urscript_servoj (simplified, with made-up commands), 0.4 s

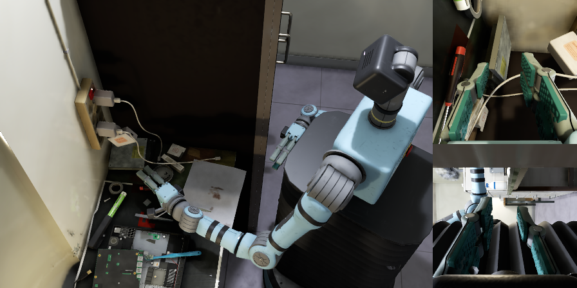R joints 1 4 71 93 -92 -18, 286 -8 699, -2 100 0, -1 0 -100, 32. L joints 13 24 76 -101 24 32, 580 312 761, 94 -25 -23, 22 -6 97, 42. Torso joints 223. Camera -108 881 2258, 32 -45 -83, -82 -57 -2
right: servoj([0.0128, 0.0658, 1.2375, 1.6312, -1.6080, -0.3130])
right: rq_move(187)
left: servoj([0.2241, 0.4276, 1.3321, -1.7638, 0.4233, 0.5635])
left: rq_move(166)
set_torso([0.223])

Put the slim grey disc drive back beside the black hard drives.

right: servoj([0.0125, 0.0658, 1.2385, 1.6307, -1.6067, -0.3122])
left: servoj([0.0474, 0.5810, 1.6308, -1.9361, 0.3916, 0.9251])
left: rq_move(160)
